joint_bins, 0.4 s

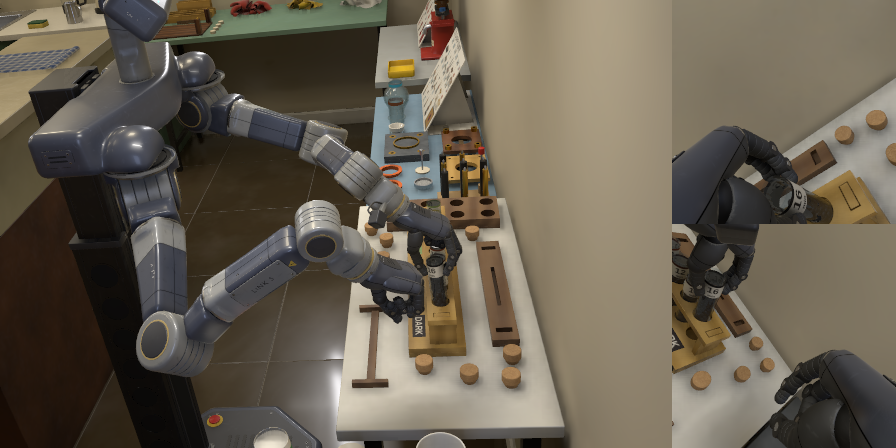R joints 68 64 -51 88 71 -88 -19, 512 -381 217, 0 0 -100, 91 40 0, 0, tips 17 47 121, 21 73 125, 5 33 83, -10 40 66, -21 39 59. L joints -21 76 -66 52 26 -83 69, 581 -173 169, 7 -1 -100, -100 -2 -7, 25, tips 15 -26 125, 24 -65 126, 6 -66 125, -10 -42 56, -22 -42 51. Torso joints 592. Base. Camera 553 -1297 929, -11 86 -50, 99 7 -11

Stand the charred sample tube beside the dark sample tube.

128 128 128 128 128 128 128 1 128 128 128 128 128 128 128 128 128 128 128 128 128 128 128 125 122 126 109 135 144 124 26 128 128 128 128 128 128 128 128 128 128 128 128 128 128 128 128 128 128 128
